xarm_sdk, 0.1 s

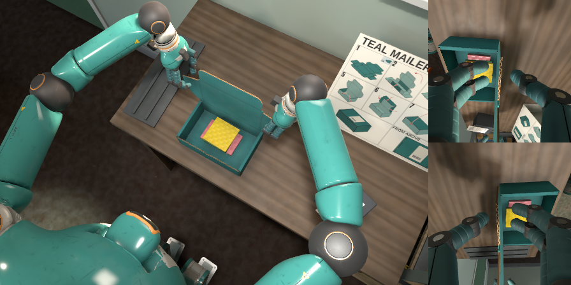R 577 -141 192, 1 22 -98, -100 2 -1, 29, tips 0 -23 145, 12 24 146, -12 22 146. L 586 140 193, 0 -22 -98, 100 -1 0, 28, tips 0 23 145, 12 -22 146, -12 -22 146. Base. Camera 244 -221 1042, 23 22 -95, 50 -86 -8
right.set_servo_cartesian([577.5, -141.1, 192.3, -179.7, 12.5, -91.2])
right.set_gripper_position(196)
right.move_thumb(0.0, -23.2, 144.8)
right.move_index(11.5, 23.7, 146.2)
right.move_middle(-11.5, 22.2, 146.2)
left.set_servo_cartesian([585.8, 140.3, 193.4, -180.0, 12.5, 89.7])
left.set_gripper_position(188)
left.move_thumb(0.0, 23.0, 144.9)
left.move_index(11.5, -22.2, 146.1)
left.move_middle(-11.5, -21.8, 146.3)
base.move(0.0, 0.0, 0.0)

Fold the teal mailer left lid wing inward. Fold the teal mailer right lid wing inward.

right.set_servo_cartesian([577.5, -141.1, 182.3, -179.6, 12.5, -91.2])
right.set_gripper_position(169)
right.move_thumb(0.0, -21.3, 145.8)
right.move_index(11.5, 21.7, 147.2)
right.move_middle(-11.5, 20.2, 147.2)
left.set_servo_cartesian([585.8, 140.3, 183.4, -180.0, 12.5, 89.8])
left.set_gripper_position(168)
left.move_thumb(0.0, 21.0, 144.9)
left.move_index(11.5, -19.2, 146.1)
left.move_middle(-11.5, -18.8, 146.3)
